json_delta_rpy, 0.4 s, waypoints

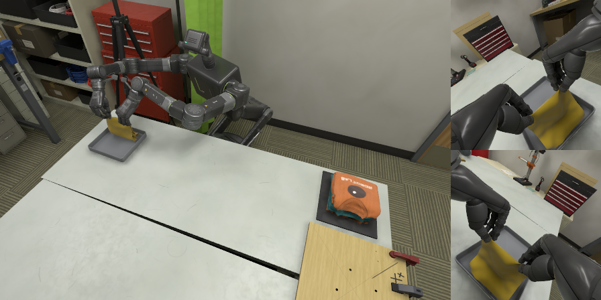R 657 -192 142, -10 19 -98, 81 59 3, 0, tips 16 39 125, 23 53 126, 2 50 126, -13 47 121, -28 49 109. L 617 -95 142, 6 -20 -98, -99 -15 -3, 0, tips 16 -36 125, 21 -51 126, 5 -51 126, -12 -47 122, -27 -49 109. Base. Camera 989 974 1026, -50 -47 -73, -71 71 2

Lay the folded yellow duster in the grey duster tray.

{"right": {"position": {"x": 70.4, "y": 29.3, "z": -67.8}, "rotation": {"roll": -2.5, "pitch": 6.1, "yaw": 0.0}, "thumb": {"thumb_x": 3.1, "thumb_y": 33.8, "thumb_z": -16.7}, "index": {"index_x": -3.7, "index_y": -20.1, "index_z": -9.1}, "middle": {"middle_x": 2.5, "middle_y": -9.8, "middle_z": -5.4}, "ring": {"ring_x": 0.0, "ring_y": 0.8, "ring_z": -0.1}, "little": {"little_x": 0.1, "little_y": 0.0, "little_z": 0.0}}, "left": {"position": {"x": 69.9, "y": 30.6, "z": -68.7}, "rotation": {"roll": -2.5, "pitch": 6.0, "yaw": -0.1}, "grip": 0.01, "thumb": {"thumb_x": 3.5, "thumb_y": -33.8, "thumb_z": -15.9}, "index": {"index_x": -1.7, "index_y": 20.4, "index_z": -9.5}, "middle": {"middle_x": 0.1, "middle_y": 9.8, "middle_z": -5.3}, "ring": {"ring_x": 0.1, "ring_y": 0.3, "ring_z": -0.2}, "little": {"little_x": 0.1, "little_y": 0.1, "little_z": -0.1}}}
